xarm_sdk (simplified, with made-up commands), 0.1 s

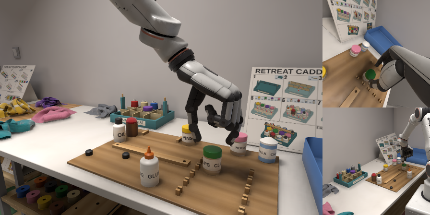R 479 -505 107, 0 0 -100, 13 -99 0, 36, tips 21 27 176, 21 107 178, 9 62 105, -14 57 93, -30 56 84. Base. Camera -17 -573 298, 89 38 -23, 39 -92 -1
arm.set_servo_cartesian([479.0, -504.7, 106.8, 179.9, 0.2, 7.7])
arm.set_gripper_position(227)
arm.move_thumb(20.9, 26.5, 176.5)
arm.move_index(21.2, 106.6, 177.8)
arm.move_middle(9.1, 61.9, 105.2)
arm.move_ring(-13.8, 57.4, 93.4)
arm.move_little(-30.0, 55.5, 84.4)
base.move(0.0, 0.0, 0.0)

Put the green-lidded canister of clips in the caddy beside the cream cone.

arm.set_servo_cartesian([478.8, -504.7, 85.9, 179.9, 0.2, 7.6])
arm.set_gripper_position(228)
arm.move_thumb(20.9, 26.4, 176.5)
arm.move_index(21.2, 106.4, 177.7)
arm.move_middle(9.1, 62.1, 104.9)
arm.move_ring(-13.8, 57.5, 93.2)
arm.move_little(-29.7, 55.6, 84.5)
base.move(-0.1, -0.2, 0.0)
